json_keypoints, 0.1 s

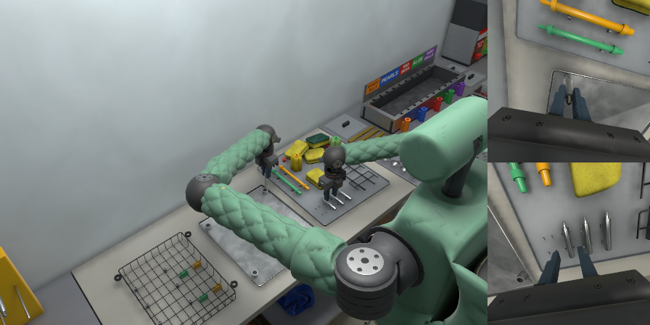R 610 -253 868, 0 0 -100, -4 -100 0, 34. L 848 -109 914, 0 -1 -100, -100 -1 0, 15. Base. Camera -216 740 2171, 62 -43 -66, -61 -79 -6
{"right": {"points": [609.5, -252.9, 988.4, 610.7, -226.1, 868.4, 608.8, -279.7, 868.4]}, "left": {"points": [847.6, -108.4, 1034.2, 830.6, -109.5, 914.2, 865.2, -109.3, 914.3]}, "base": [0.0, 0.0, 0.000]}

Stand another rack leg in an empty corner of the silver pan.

{"right": {"points": [608.3, -252.9, 978.9, 609.6, -226.1, 858.9, 607.7, -279.7, 858.9]}, "left": {"points": [847.7, -103.5, 1027.6, 837.9, -104.5, 907.6, 857.9, -104.4, 907.6]}, "base": [0.0, 0.1, 0.000]}
